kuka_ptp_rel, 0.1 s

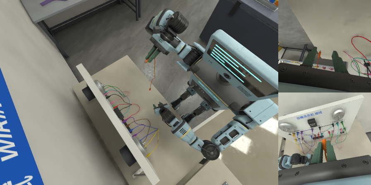R joints 152 61 -67 115 94 -107 54, 404 -311 578, 74 0 -67, 0 -100 0, 11. L joints 92 9 -82 93 89 -57 152, 399 -159 132, -18 -65 -74, 97 -26 0, 44. Torso joints 446. Base. Camera 685 -2 1133, -21 -31 -93, -81 59 -1

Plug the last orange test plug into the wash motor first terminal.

R: PTP_REL {A1 0.01, A2 -3.07, A3 -0.62, A4 -0.07, A5 -0.60, A6 0.03, A7 2.70}
R: GRIP(0.0)
L: PTP_REL {A1 -0.10, A2 -0.42, A3 -0.11, A4 -0.45, A5 -0.10, A6 0.10, A7 -0.04}
